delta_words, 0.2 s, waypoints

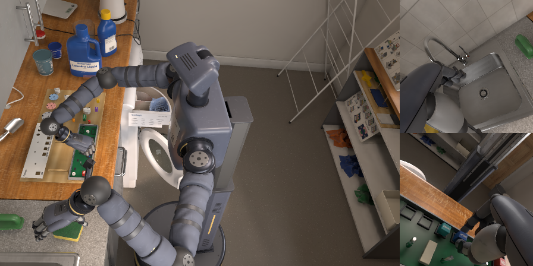R -309 1383 1015, 14 99 1, 99 -14 2, 3, tips 15 33 124, 16 59 126, 6 43 72, -10 40 64, -21 39 57. L -253 1029 496, 0 100 0, 99 0 17, 96, tips 15 12 123, 21 -106 124, 4 -106 125, -13 -107 122, -28 -104 102. Base. Camera 1431, 10 76 65, 99 -13 0

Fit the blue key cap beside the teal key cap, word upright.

R down 3 tipaway 0 close 3t500502499i501497499m500500500r500500500l500500501 L right 0 B500500500
